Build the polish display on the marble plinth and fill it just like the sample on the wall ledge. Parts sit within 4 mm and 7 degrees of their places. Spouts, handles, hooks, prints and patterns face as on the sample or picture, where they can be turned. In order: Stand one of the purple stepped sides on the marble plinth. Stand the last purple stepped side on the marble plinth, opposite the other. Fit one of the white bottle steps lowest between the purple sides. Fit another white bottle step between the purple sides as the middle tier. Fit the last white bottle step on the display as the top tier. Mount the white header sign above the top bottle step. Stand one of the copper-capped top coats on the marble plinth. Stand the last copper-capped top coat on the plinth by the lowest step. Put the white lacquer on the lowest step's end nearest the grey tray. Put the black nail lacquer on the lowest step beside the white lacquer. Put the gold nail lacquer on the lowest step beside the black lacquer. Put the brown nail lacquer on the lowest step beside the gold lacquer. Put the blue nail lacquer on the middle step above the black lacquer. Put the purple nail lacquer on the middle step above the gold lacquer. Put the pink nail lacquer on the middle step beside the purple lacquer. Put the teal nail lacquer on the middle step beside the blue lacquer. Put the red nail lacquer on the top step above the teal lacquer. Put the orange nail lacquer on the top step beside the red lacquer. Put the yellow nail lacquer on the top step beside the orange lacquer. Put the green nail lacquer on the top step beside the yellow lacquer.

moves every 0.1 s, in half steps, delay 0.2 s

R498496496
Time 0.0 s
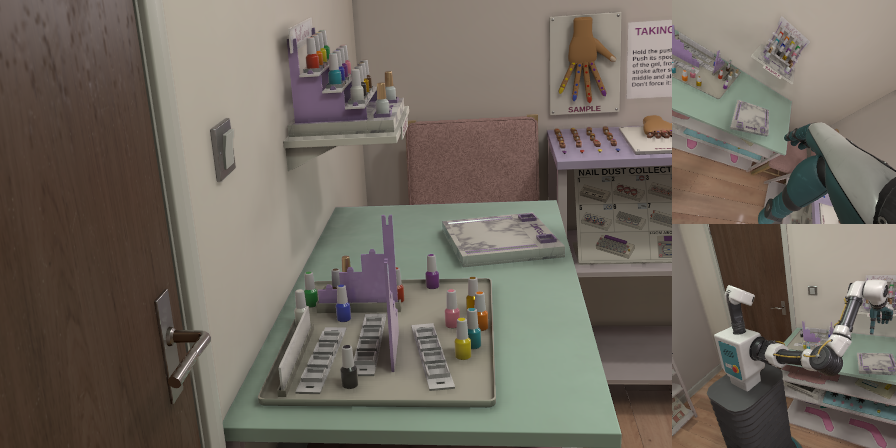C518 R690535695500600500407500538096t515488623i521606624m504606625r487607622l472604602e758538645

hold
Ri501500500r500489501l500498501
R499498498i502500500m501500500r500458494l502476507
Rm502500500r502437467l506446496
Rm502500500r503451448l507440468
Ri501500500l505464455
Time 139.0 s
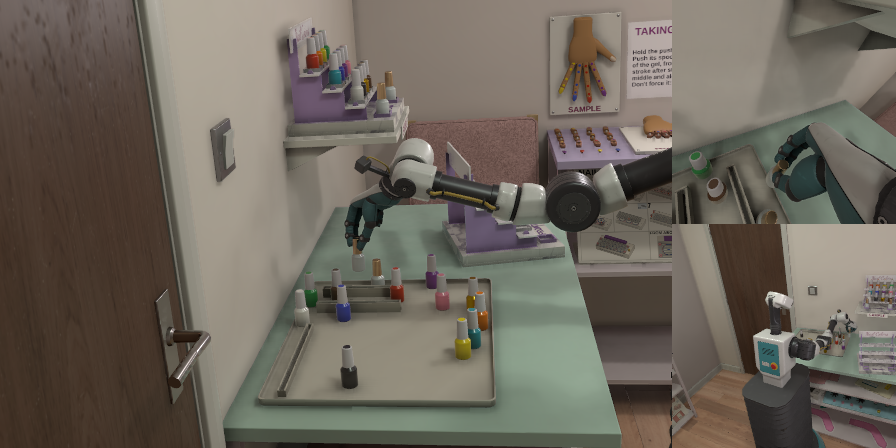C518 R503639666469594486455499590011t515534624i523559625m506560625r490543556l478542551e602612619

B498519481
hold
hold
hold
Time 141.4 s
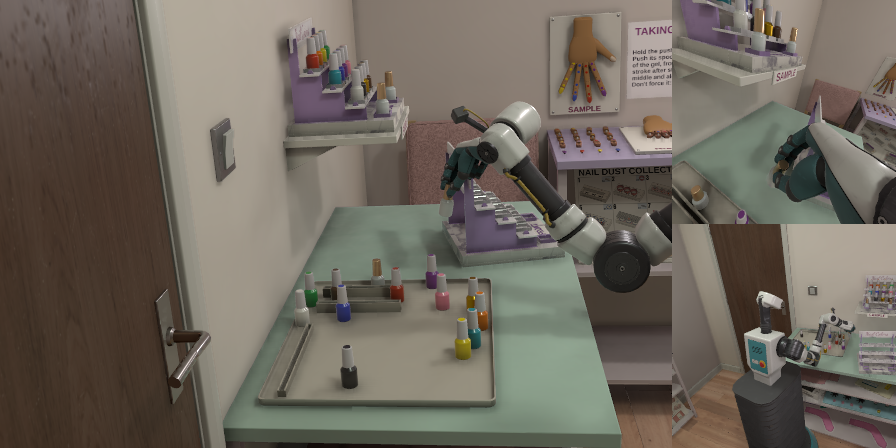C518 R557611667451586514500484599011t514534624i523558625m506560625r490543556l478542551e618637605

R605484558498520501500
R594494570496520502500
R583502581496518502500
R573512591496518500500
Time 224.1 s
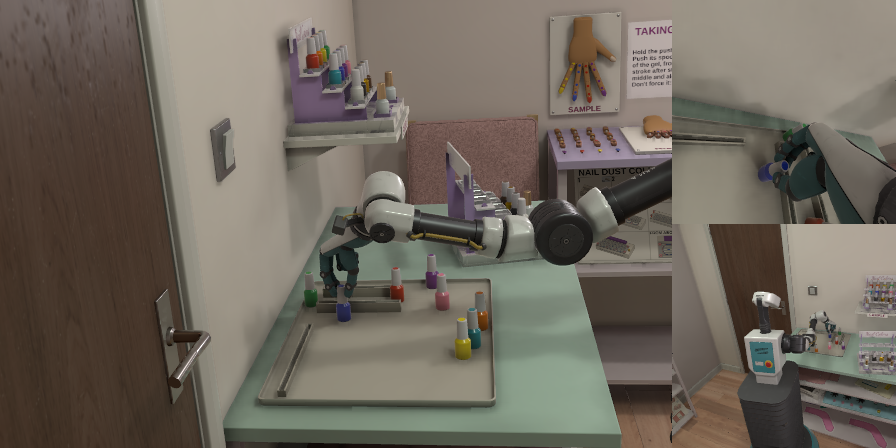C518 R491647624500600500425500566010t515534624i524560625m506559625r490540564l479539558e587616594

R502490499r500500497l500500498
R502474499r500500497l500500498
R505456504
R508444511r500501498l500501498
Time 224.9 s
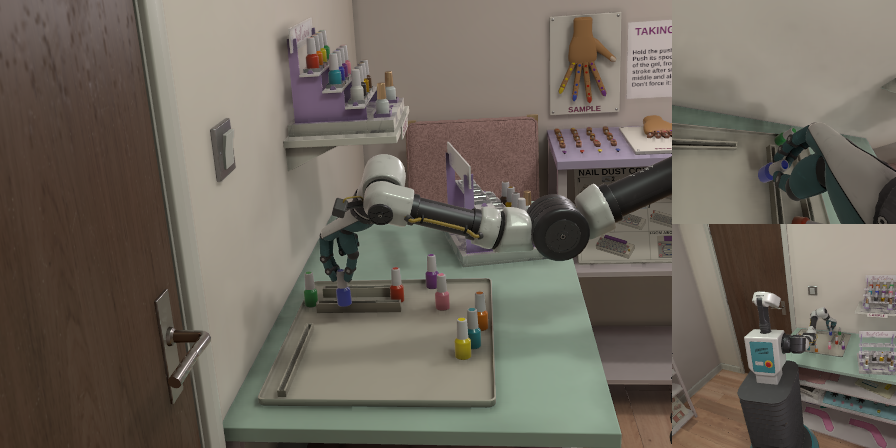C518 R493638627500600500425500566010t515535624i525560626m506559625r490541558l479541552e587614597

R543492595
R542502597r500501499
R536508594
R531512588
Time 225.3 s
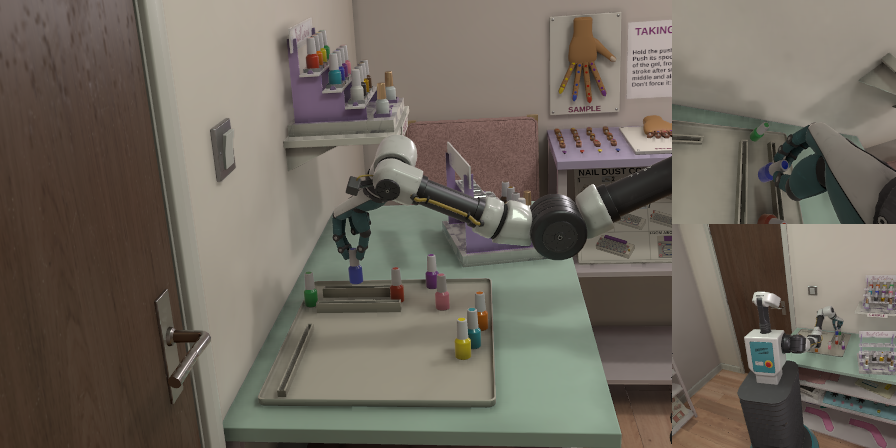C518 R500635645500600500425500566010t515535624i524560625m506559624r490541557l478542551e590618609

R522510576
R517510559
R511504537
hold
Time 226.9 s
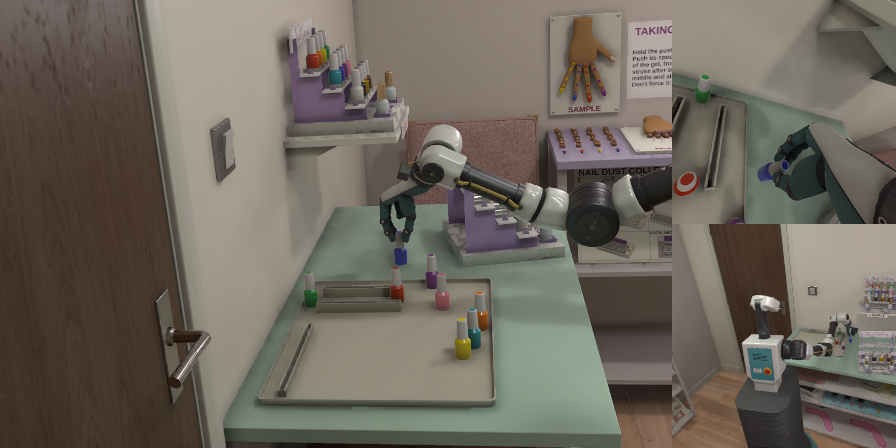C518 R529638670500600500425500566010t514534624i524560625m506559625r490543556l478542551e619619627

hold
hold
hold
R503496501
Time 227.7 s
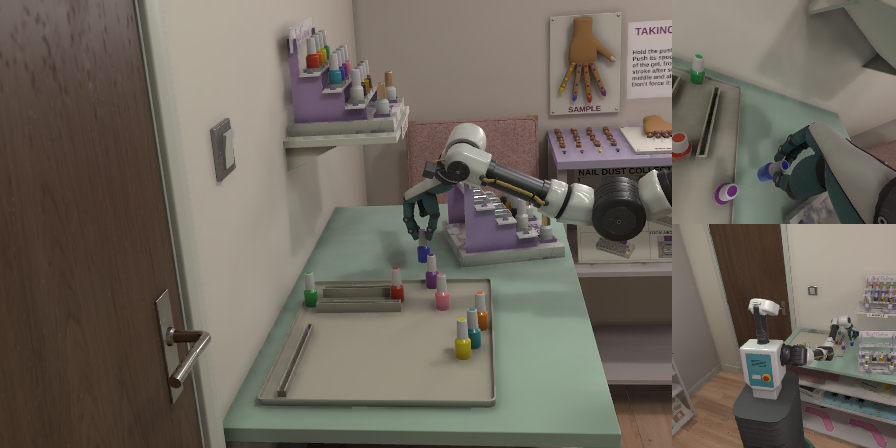C518 R536639672500600500425500566010t514534624i524560625m506559625r490543556l478542551e624619628

hold
hold
hold
R508470503502502504500
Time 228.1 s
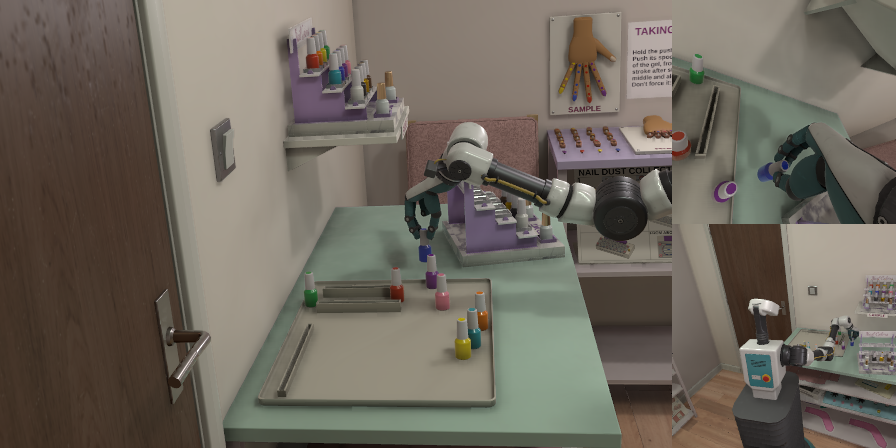C518 R536639672500600500425500566010t514534624i524560625m506559625r490543556l478542551e624619628

R513442511506506508500
R520412521508510511500
R528398528508510511500
R535388536506510511500
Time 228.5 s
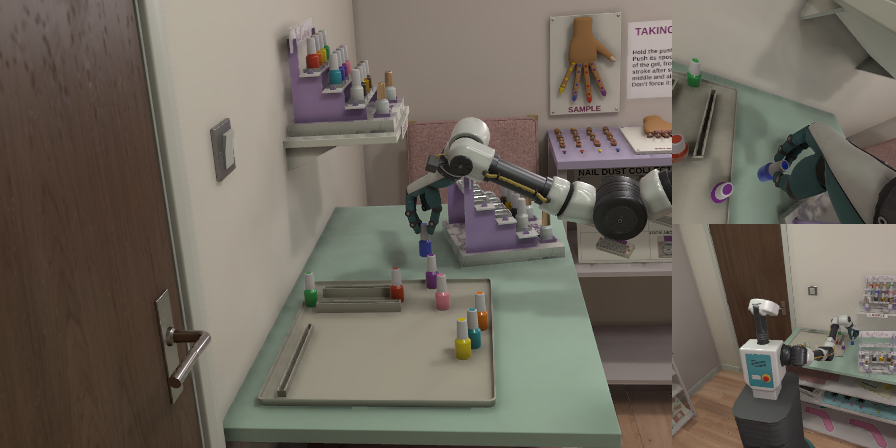C518 R537632673497600502427496568010t514534624i524560625m506559625r490543556l478542551e624618629

R537386539504508507500
R540390542502508504500
R543390543502506504500
R549396546501508502500
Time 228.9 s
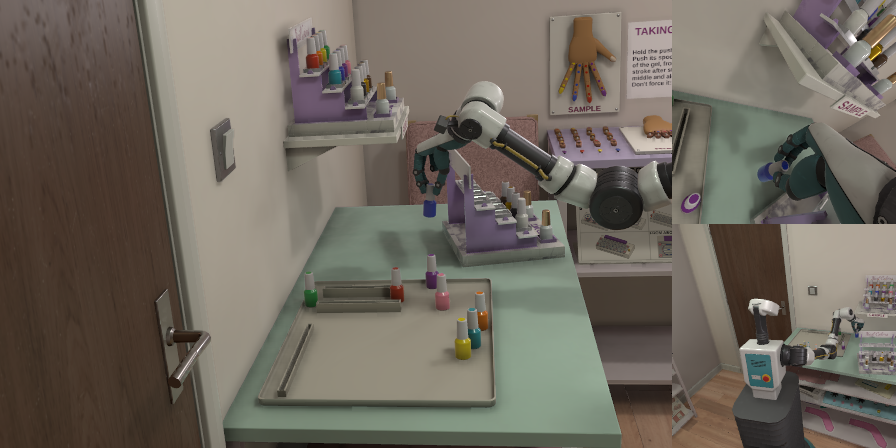C518 R544609682491599506432489573010t514534624i524560625m506559625r490543556l478542551e624611635

R556400550501510502500
R563420551500512500500
R570440551499512498500
R576468550496512497500
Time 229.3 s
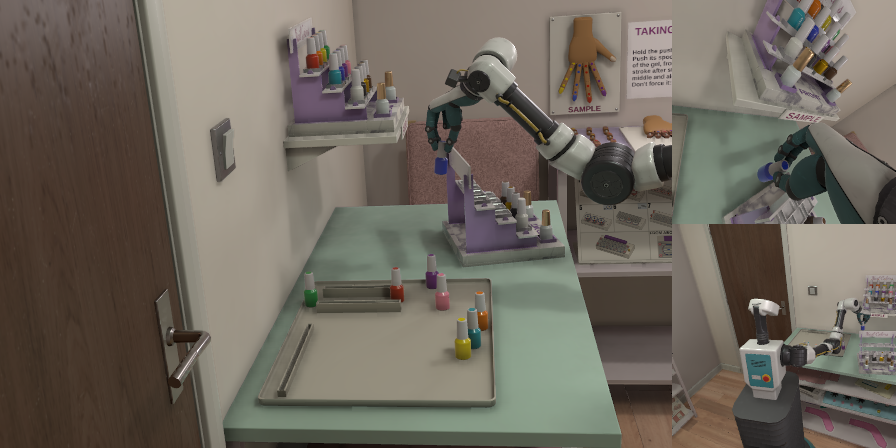C518 R552592691490599507436488576010t514534624i524560625m506559625r490543556l478542551e624602642

R577494548495512496500
R580524544494510492500
R574548538494508489500
R565572529495504491500
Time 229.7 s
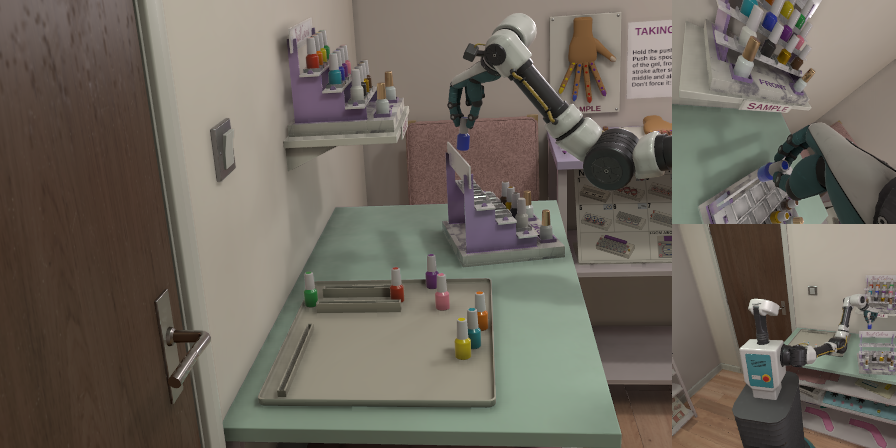C518 R567588701492600506443491581010t514534624i524560625m506559625r490543556l478542551e631602652

R551590519494502492500
R533600512
R522600507496502497500
R512584501499500498500
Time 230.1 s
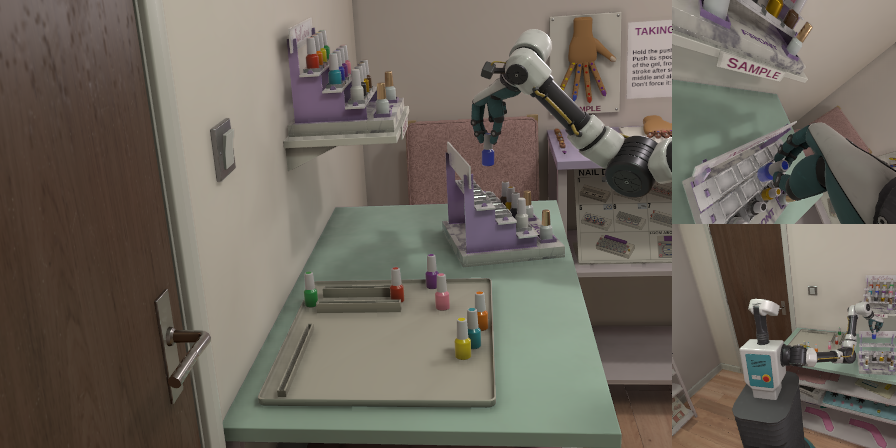C518 R579604707499600502445498583010t514534624i524560625m506559625r490543556l478542551e650612664

R506560499
R503534496
R502514499
R502502499
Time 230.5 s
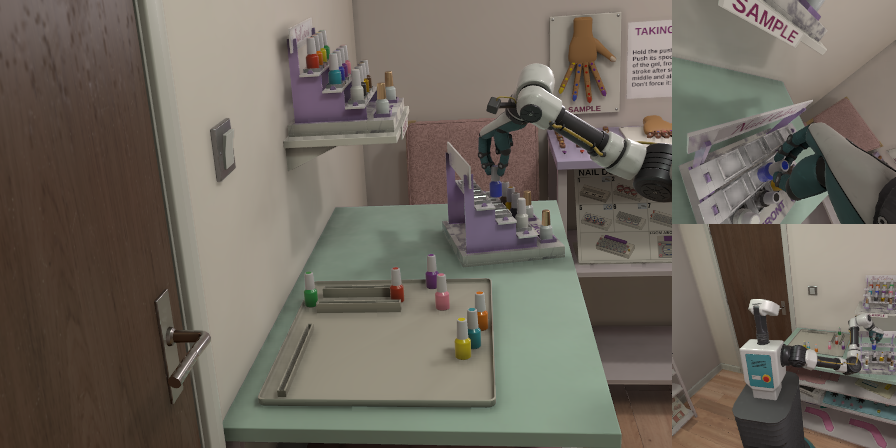C518 R580620707500600501445499583010t514534624i524560625m506559625r490543556l478542551e660616668

R502498499
hold
hold
hold
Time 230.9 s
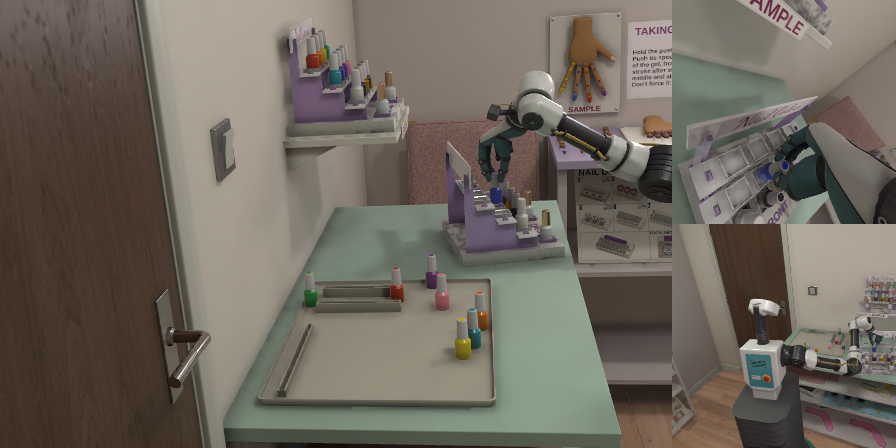C518 R580621707500600501445499583010t514534624i524560625m506559625r490543556l478542551e661616668

R503498496
R504502498502502499500
R504506498
R504508498
R503508496
R504508498
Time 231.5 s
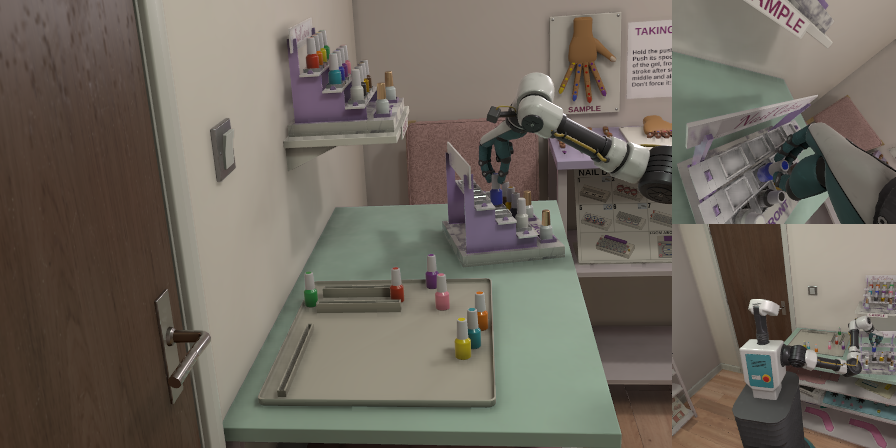C518 R581623707500600502445499584010t514534624i524560625m506559625r490543556l478542551e661617668

R504508498
R502504499
R501500497
hold
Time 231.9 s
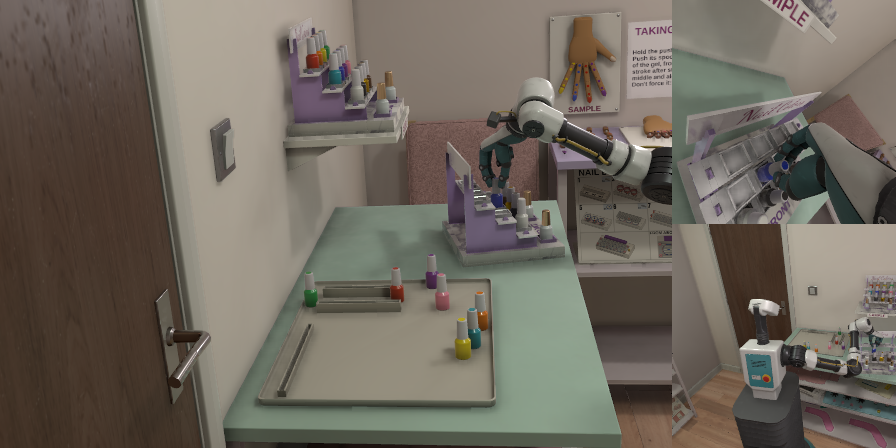C518 R581625707500600502445499584010t514534624i524560625m506559625r490543556l478542551e663617669

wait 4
Rt501505499i499496499m500498499
Rt500499500i500501500m500501500
Rt500498500i500503500m500503500
Rt500496500i500504500m500504500
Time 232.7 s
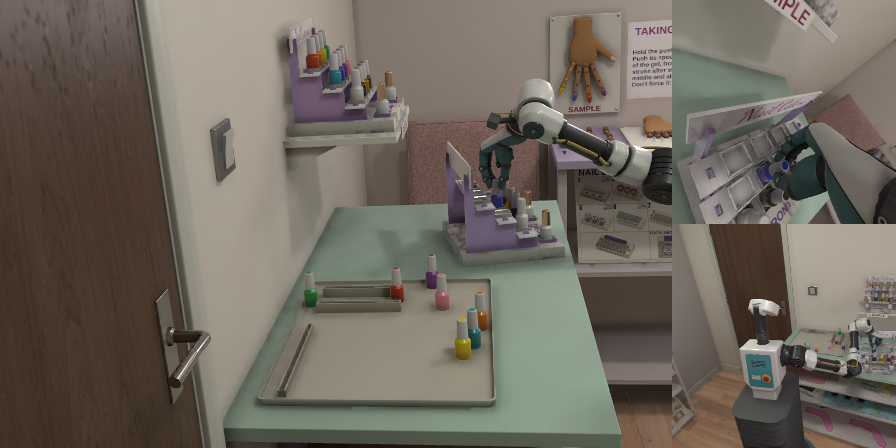C518 R581625707500600502445499584012t514533624i524561625m506560625r490543556l478542551e662618668

Rt500495500i500505500m500505500r500498502l500499502
Rt501496500r500499503l500499503
Rr500498507l501498506
Rl500500504
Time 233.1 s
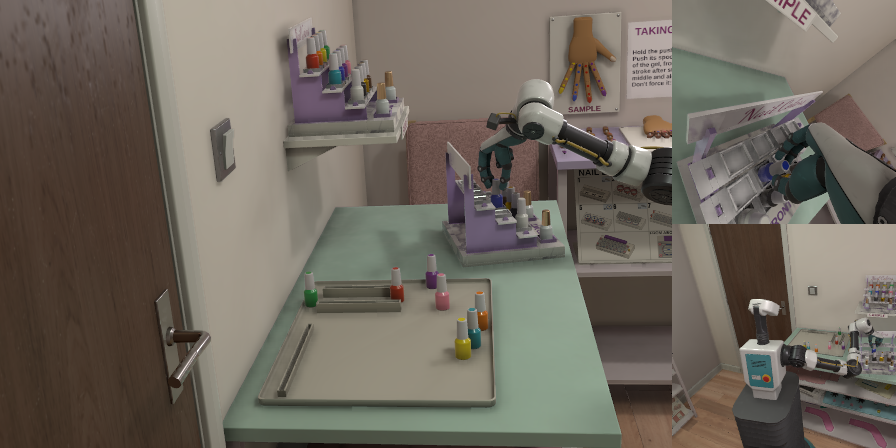C518 R581626707500600502445499584022t514528624i524565625m506565625r490541557l478541552e662618668

R503484496l500500502
R502466495r500500502l500500502
R494440485502500504500r500500502
R486420469503500505500r500500502
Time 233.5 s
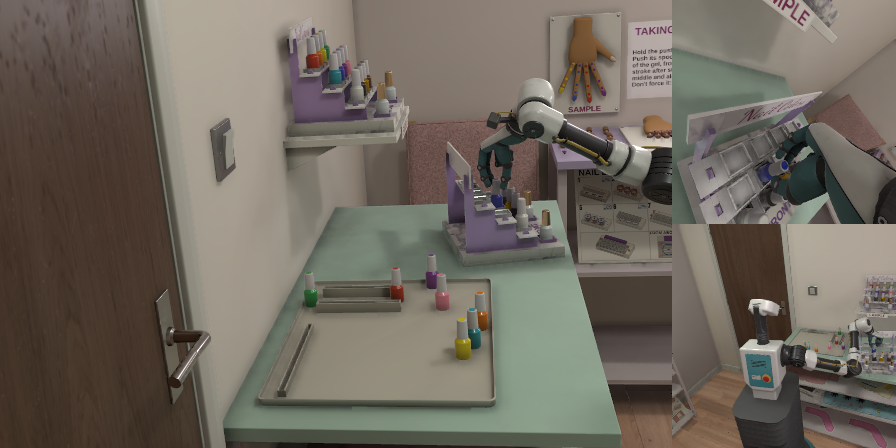C518 R581623707500600502445499584023t515528624i524566625m506566625r490540563l478540557e661617668

R472408451504500507500r500500502l501500501
R460406437504500507500
R448420430503500505500l500500501
R439436423502500504500l500499501
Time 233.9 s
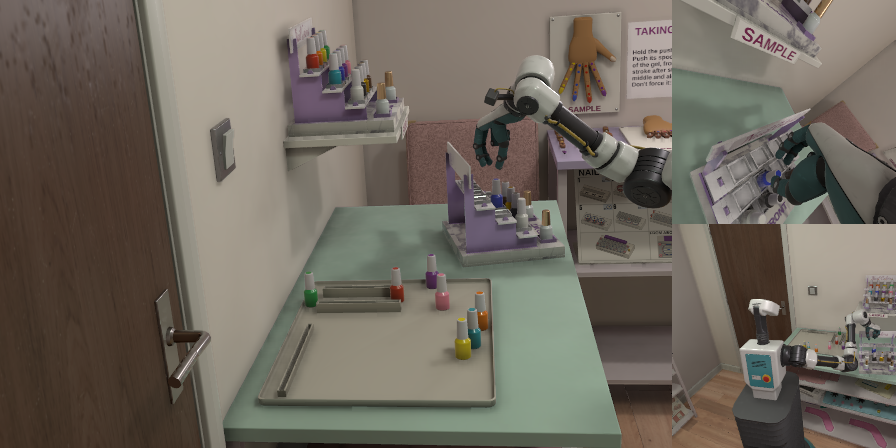C518 R575607699496600504446495584023t515528624i524566625m506566625r490540566l479540558e646616659

R433462420
R431488421501500502500
R432518423
R435544424
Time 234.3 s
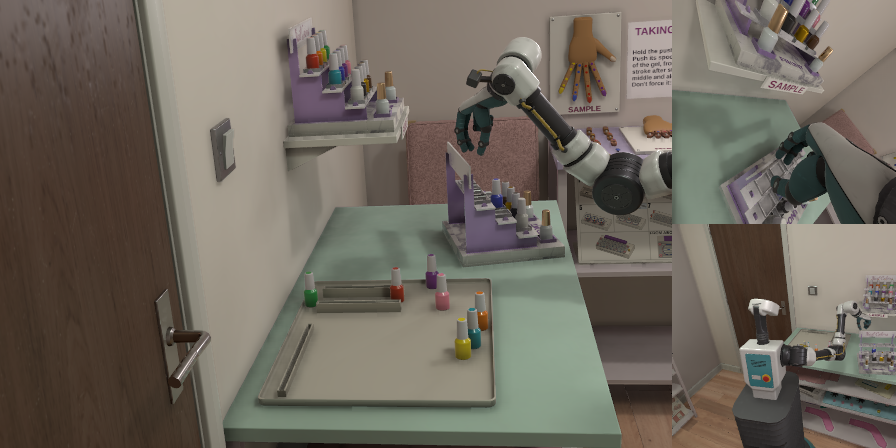C518 R562599684494600504446493584023t515528624i524566625m506566625r490540566l479539559e627612641

R437564427499500498500
R440576430
R447584433496500497500
R451590438496500497500
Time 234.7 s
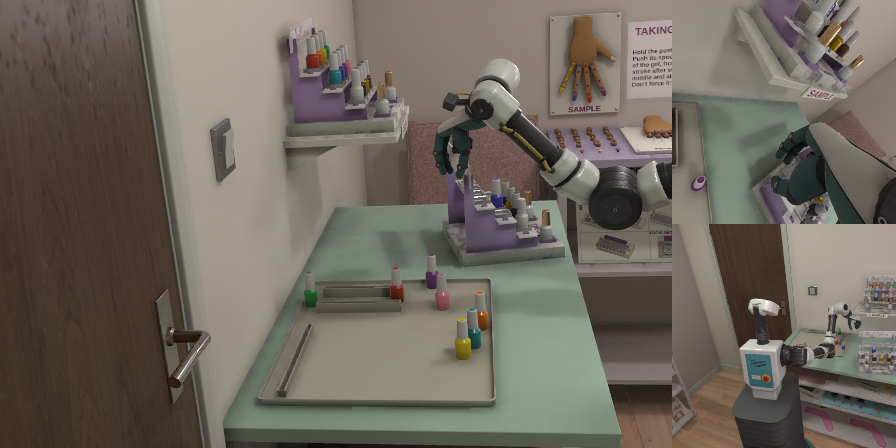C518 R549611670495600504446494584023t515528624i524566625m506566625r490540566l479539559e622616627

R456590442495500496500
R460590446497500495500
R469578458497500495500
R481564472
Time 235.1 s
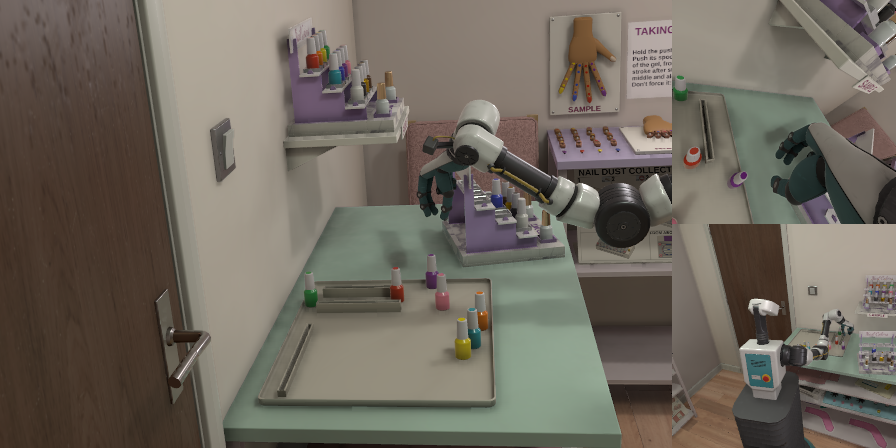C518 R540629659498600501446498584023t515528624i524566625m506566625r490540566l479539559e622620617

R493540486
R498522492498500501500
R501506497
hold
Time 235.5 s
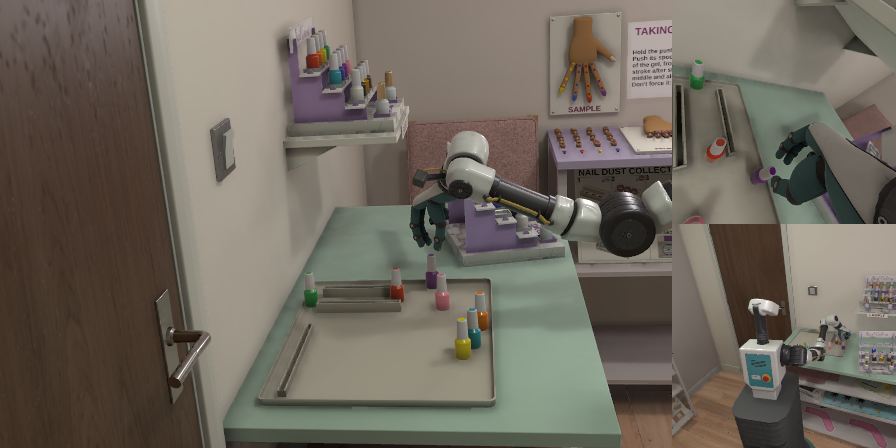C518 R537639655500600500446500584023t515528624i524566625m506566625r490540566l479539559e622622614

hold
hold
R504514498t500505500i499495500m500496500
R504532498502500499500
R504542498t500505500i500495500m500495500
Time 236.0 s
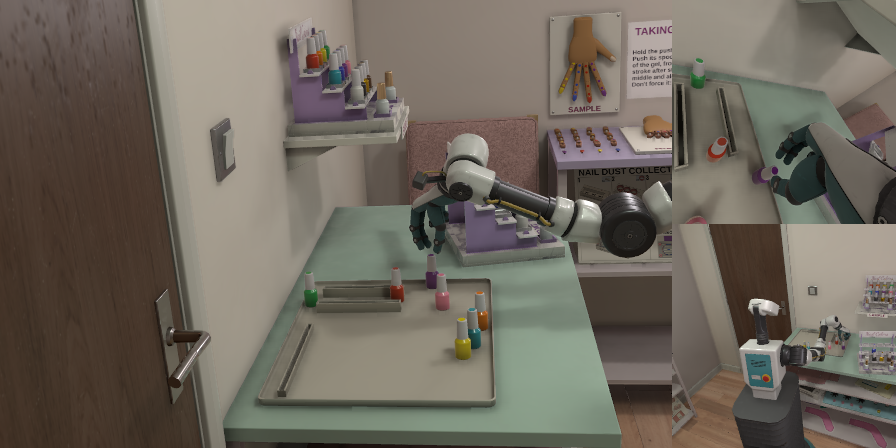C518 R537642655500600500446500584018t515530624i524564626m506563625r490540566l479539559e622623614

R503534496t500504500i500495500m500495500
R503518496t500504500i500495500m500495500
Rt500501500i500499500m501500500
Rt501506498i499497499m500499499
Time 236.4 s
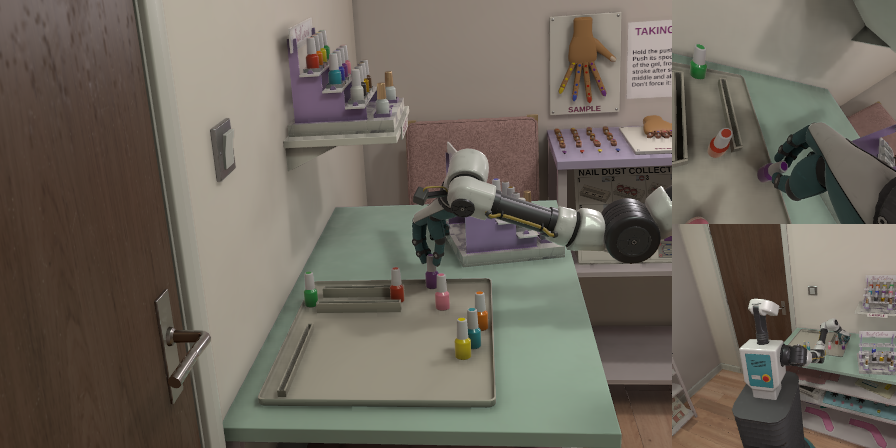C518 R537647655500600500446500584012t515533625i524560626m506559625r490540566l479539559e624626614

Rt501511496i499495498m499497498r500500497l501501498
Rt501514495i499493497m499494497
R502498499r500500497l501500497
Ri498493497r500500497l500500498
R502488499i498493498r500500497l500500498
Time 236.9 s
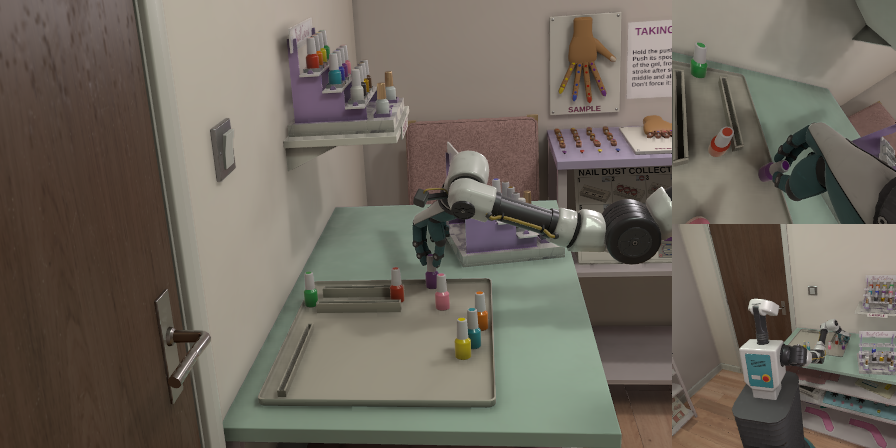C518 R537648655500600500446500584010t515534624i524559625m506559624r490540563l479540557e624626614

R503470501r500500497l500500498
R506444506501500502500
R509418518r500501497l500501498
R514404531502500504500
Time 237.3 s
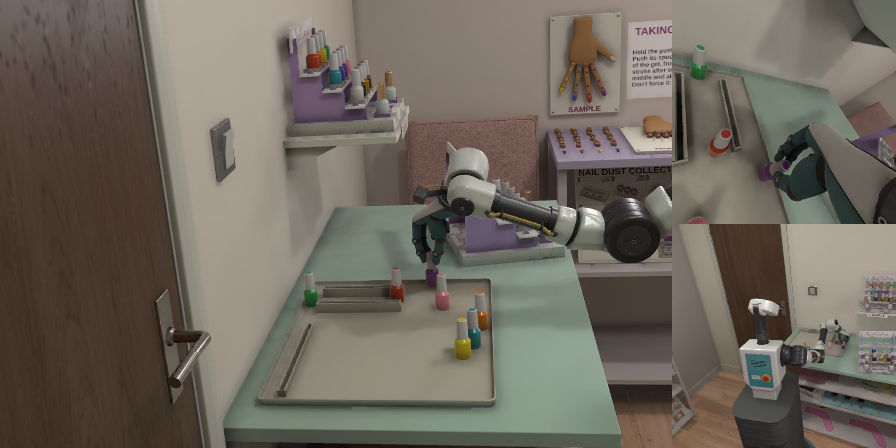C518 R537643655500600500446500584010t515534624i524560626m506559625r490540560l479540554e623624614

R518396543l500501498
R524396550502500504500r499501498l500501498
R527394556
R531398558501500502500
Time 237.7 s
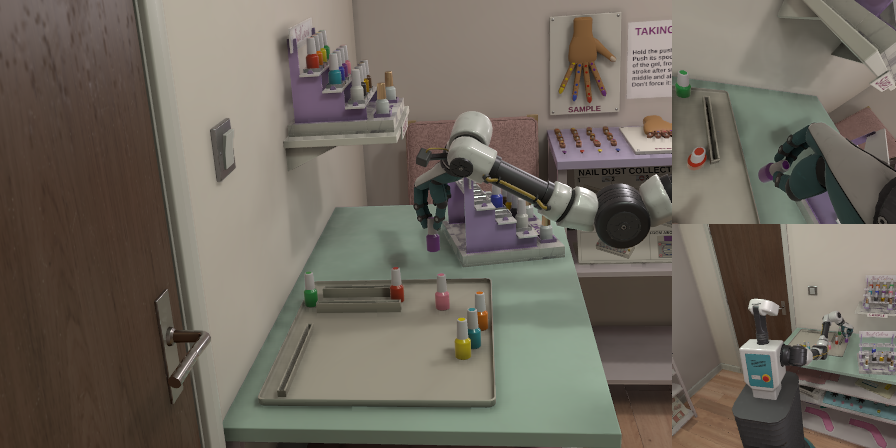C518 R540625663498600501446498584010t515534624i524560626m506559625r490541557l478541552e621617620

R533398559503500501500i499492497m500495498r500502499
R536404560
R540406563501500502500
R545412564
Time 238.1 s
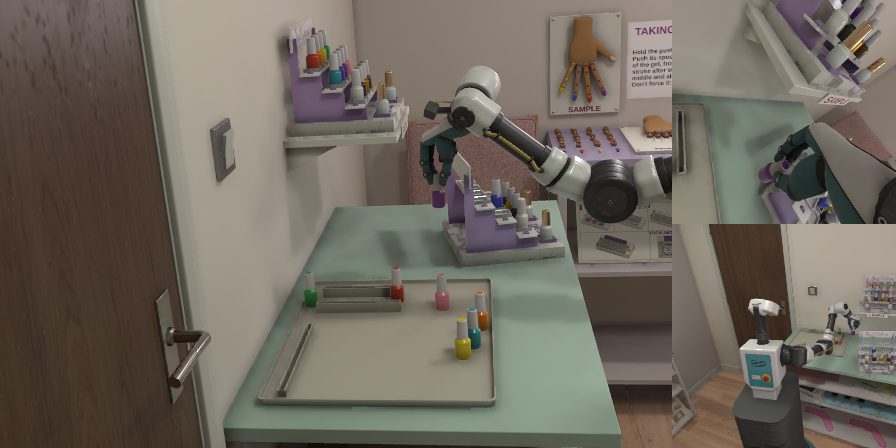C518 R546606675497600503446496584010t515534624i524559625m506559625r490543556l478541551e619607628

R551416570501500502500
R556430572
R562448574
R566474574
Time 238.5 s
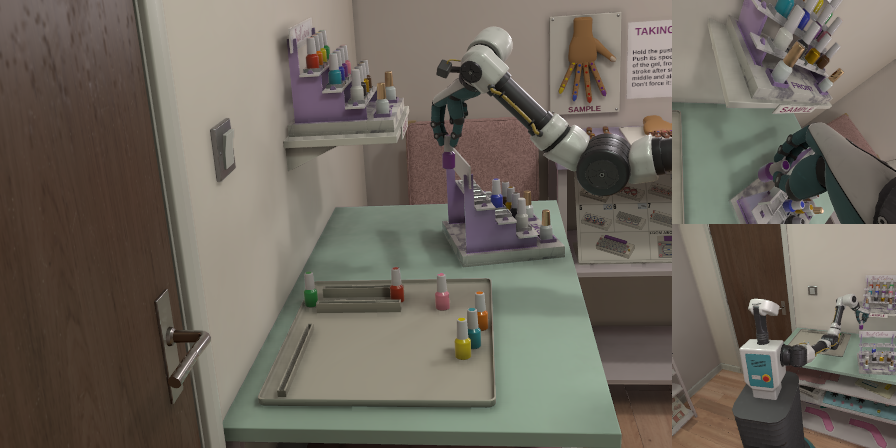C518 R555590690496600502445496584009t515534624i524559625m506559625r490543556l478541551e620597638

R568498573
R570522574499500498500
R570546569
R562566562t502512496
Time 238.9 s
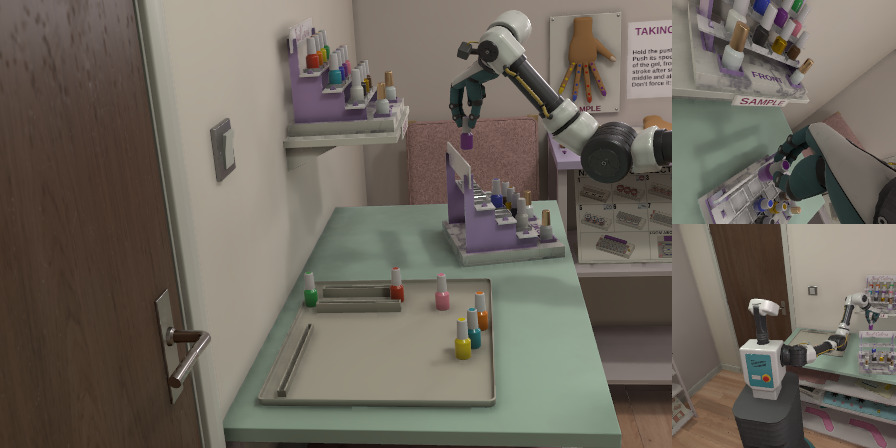C518 R568589705497600502445496584009t515534624i524559625m506559625r490543556l478541551e629598651

R550584553498500496500
R536592542
R526596532496500497500
R515584519
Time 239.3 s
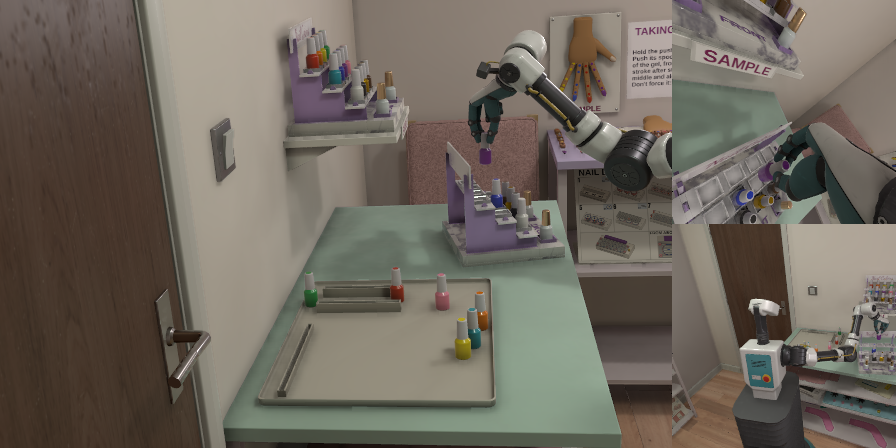C518 R578608717499600501445499584010t515534624i524559625m506559625r490543556l478541551e646608664

R510566511499500498500
R506544503
R503522501
R502508499
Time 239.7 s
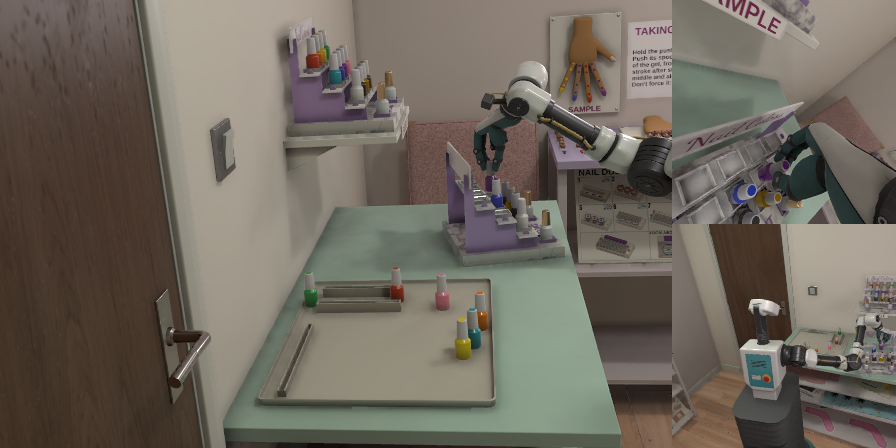C518 R580620719500600500445500584010t515534624i524559625m506559625r490543556l478541551e656612668

hold
R503498496
hold
hold
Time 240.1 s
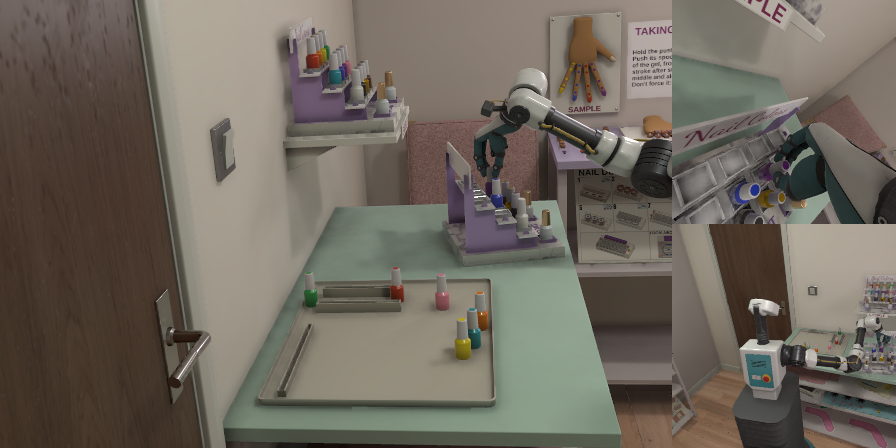C518 R580622719500600500445500584010t515534624i524559625m506559625r490543556l478541551e657613668

hold
R503498496
R503502496
R503504496503502501500
R503506496
R503508496
R504510498t503512496i498492497
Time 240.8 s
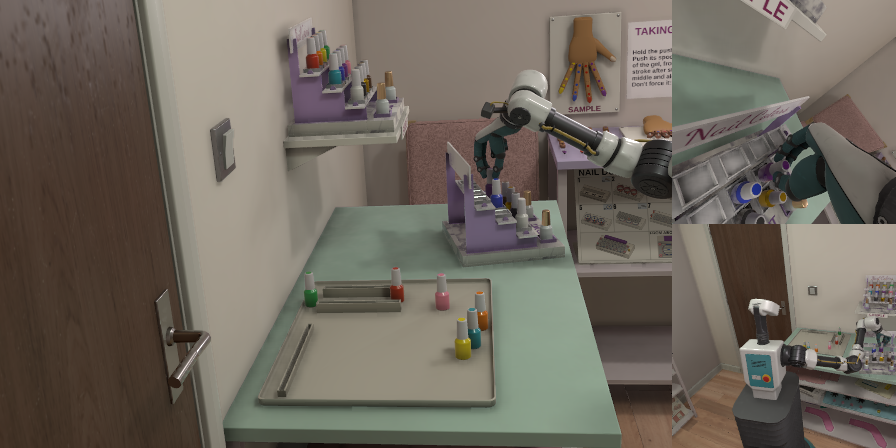C518 R580623719500600501446499584010t515534624i524559625m506559625r490543556l478541551e658614668

R504508498
R504504498
hold
hold
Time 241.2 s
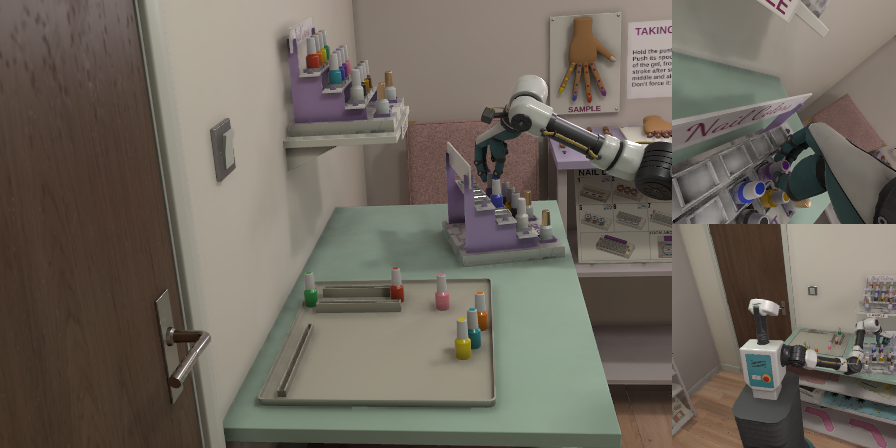C518 R580625719500600501446499584010t516534624i524559625m506559624r490543556l478541551e660615669

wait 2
Rt501509498i498494498m500497499
Rt500503500i500498500m500499500
Rt500499500i500501500m500501500
Rt500497500i500503500m500503500
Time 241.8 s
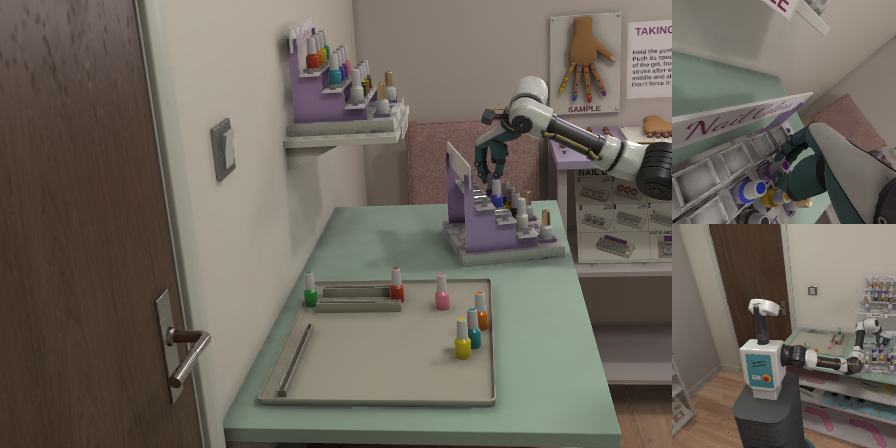C518 R580626719500600501446499584011t516533624i524560625m506559625r490543556l478541551e660615669

Rt500496499i500504499m500505499
Rm500504500
Rt500498500i500503500r500499502l500499501
Rm500502501r500498504l500499503
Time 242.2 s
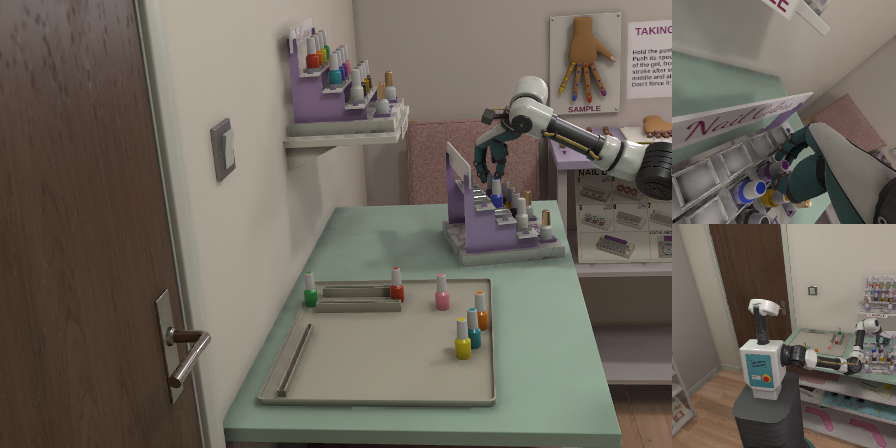C518 R580626719500600501446499584019t515529624i524564625m506564624r490543556l478541551e660615669

R503492496t500499501r500497505
R502478495t500499500r500499506l501499506
R500458491501500502500
R497444477504500507500r500500504l501499504
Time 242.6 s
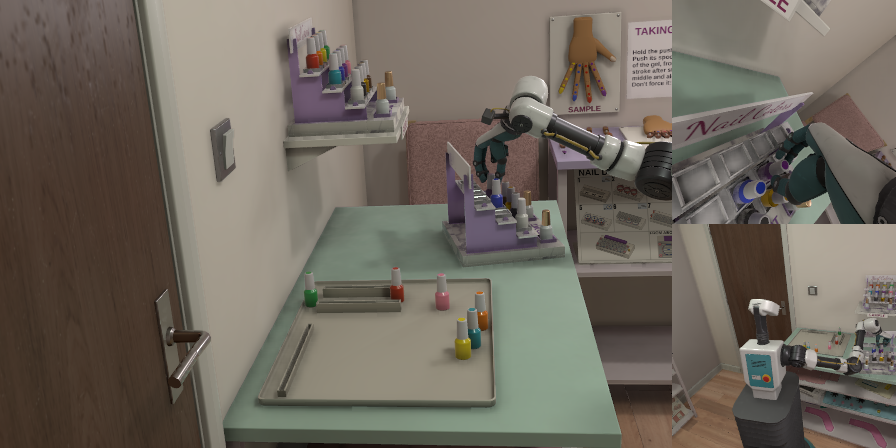C518 R580624719500600501446499584022t515528624i524565625m506565625r490540561l478540555e659614668

R495440455506500511500
R495448430507500514500r500500502
R496462412508500516500r500500501
R500484396507500514500
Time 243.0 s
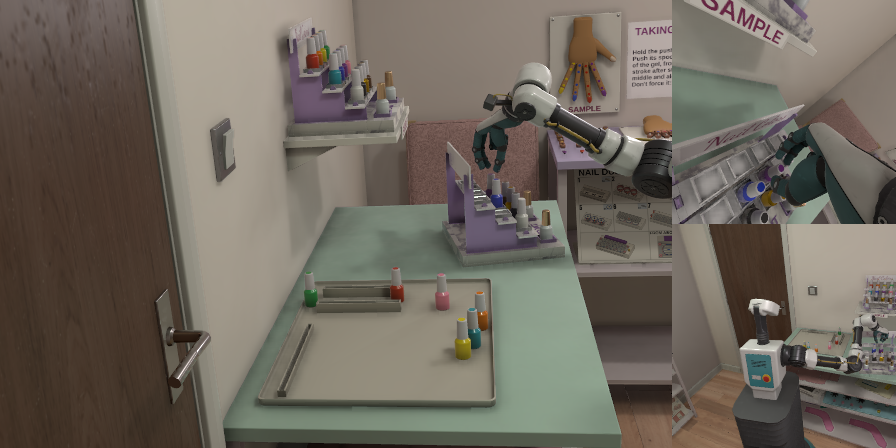C518 R578614712493600505446493584022t515528624i524565625m506565625r490540565l479539559e659614668

R504502387506498511500
R503518381504498507500
R497524382501500506500
R482528385
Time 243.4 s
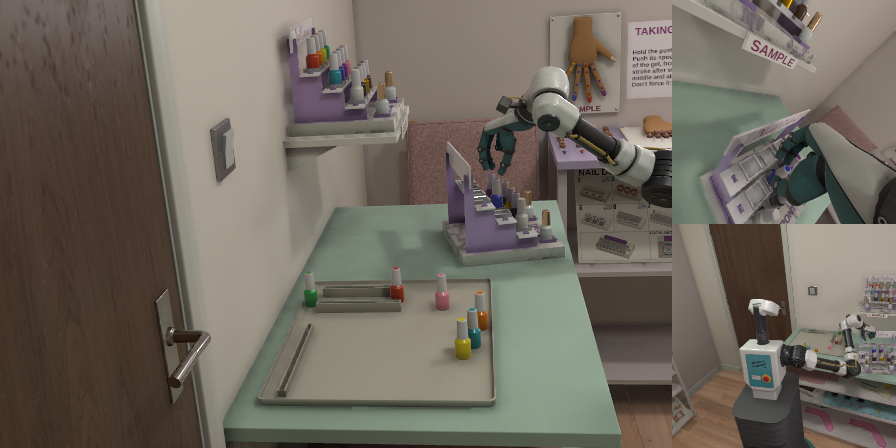C518 R578614691485598510447484583022t515528624i524565625m506565625r490540566l479539559e661622665

R466528393
R448526401
R432524409498498496500
R421520415497498495500
